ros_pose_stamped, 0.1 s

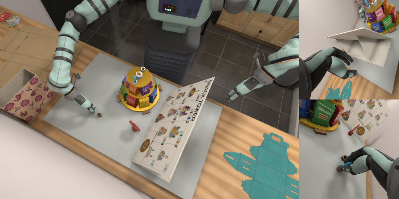R 578 -327 55, 0 0 -100, 44 90 0, 6, tips 13 31 104, 20 50 105, 6 49 105. L 460 289 240, 0 0 -100, -71 71 0, 25, tips 12 -21 104, 20 -58 105, 5 -58 105. Base. Camera 831 -9 825, -43 -5 -90, -20 98 4
right_pose: {position: {x: 0.5776, y: -0.3274, z: 0.0550}, orientation: {x: -0.224, y: -0.975, z: -0.002, w: 0.001}}
right_gripper: {position: 0.0055}
right_thumb: {thumb_x: 0.0133, thumb_y: 0.0312, thumb_z: 0.1045}
right_index: {index_x: 0.0203, index_y: 0.0497, index_z: 0.1052}
right_middle: {middle_x: 0.0058, middle_y: 0.0490, middle_z: 0.1054}
left_pose: {position: {x: 0.4603, y: 0.2890, z: 0.2398}, orientation: {x: -0.382, y: 0.924, z: 0.000, w: 0.001}}
left_gripper: {position: 0.0248}
left_thumb: {thumb_x: 0.0124, thumb_y: -0.0207, thumb_z: 0.1043}
left_index: {index_x: 0.0204, index_y: -0.0580, index_z: 0.1053}
left_middle: {middle_x: 0.0052, middle_y: -0.0582, middle_z: 0.1053}
base: {forward: 0.0000, left: 0.0000, turn_left: 0.000}

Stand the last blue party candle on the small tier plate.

right_gripper: {position: 0.0000}
right_thumb: {thumb_x: 0.0138, thumb_y: 0.0365, thumb_z: 0.1028}
right_index: {index_x: 0.0195, index_y: 0.0475, index_z: 0.1045}
right_middle: {middle_x: 0.0056, middle_y: 0.0458, middle_z: 0.1037}
left_pose: {position: {x: 0.4604, y: 0.2890, z: 0.2397}, orientation: {x: -0.382, y: 0.924, z: 0.000, w: 0.001}}
left_thumb: {thumb_x: 0.0125, thumb_y: -0.0208, thumb_z: 0.1043}
left_index: {index_x: 0.0203, index_y: -0.0581, index_z: 0.1053}
left_middle: {middle_x: 0.0052, middle_y: -0.0587, middle_z: 0.1053}
base: {forward: 0.0000, left: 0.0001, turn_left: 0.000}
